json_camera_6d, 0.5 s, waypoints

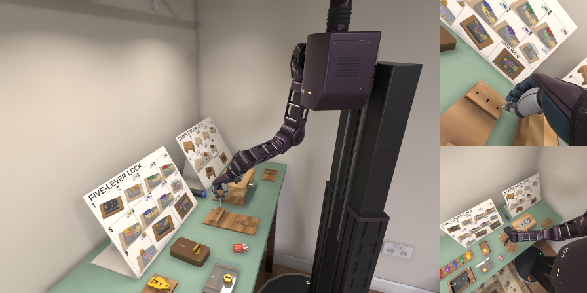R 1 209 1018, 1 93 37, -94 -12 33, 2, tips 13 32 105, 20 46 106, 5 46 105, -8 34 52, -18 34 47. Base. Camera 652, -2 -93 -37
{"arm": {"position": [0.001, 0.209, 1.018], "rotation": [-0.348, 0.348, -0.871, -0.937, -0.115, 0.329], "gripper": 0.002, "thumb": [0.013, 0.032, 0.105], "index": [0.020, 0.046, 0.106], "middle": [0.005, 0.046, 0.105], "ring": [-0.008, 0.034, 0.052], "little": [-0.018, 0.034, 0.047]}, "base": [0.000, 0.000, 0.000]}

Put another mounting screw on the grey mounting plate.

{"arm": {"position": [0.020, 0.110, 1.021], "rotation": [-0.259, 0.356, -0.898, -0.966, -0.079, 0.248], "gripper": 0.000, "thumb": [0.012, 0.035, 0.104], "index": [0.020, 0.044, 0.105], "middle": [0.005, 0.046, 0.105], "ring": [-0.008, 0.034, 0.052], "little": [-0.018, 0.033, 0.047]}, "base": [0.000, 0.000, 0.001]}
